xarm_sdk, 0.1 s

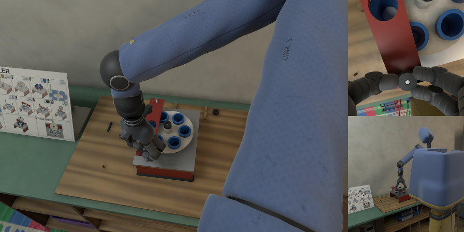R 557 -65 172, 0 -1 -100, -45 -89 1, 17, tips 0 -21 158, 15 19 160, -15 18 159. Camera 141 -215 907, 61 6 -79, 4 -100 -4
arm.set_servo_cartesian([556.9, -65.3, 171.5, 179.4, -0.1, -26.9])
arm.set_gripper_position(95)
arm.move_thumb(0.0, -21.0, 157.8)
arm.move_index(15.2, 19.1, 159.7)
arm.move_middle(-15.2, 17.8, 158.9)

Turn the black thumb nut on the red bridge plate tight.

arm.set_servo_cartesian([558.9, -66.6, 170.9, 178.9, -0.2, -50.9])
arm.set_gripper_position(10)
arm.move_thumb(0.0, -17.0, 155.8)
arm.move_index(15.2, 15.1, 157.6)
arm.move_middle(-15.2, 15.6, 157.6)
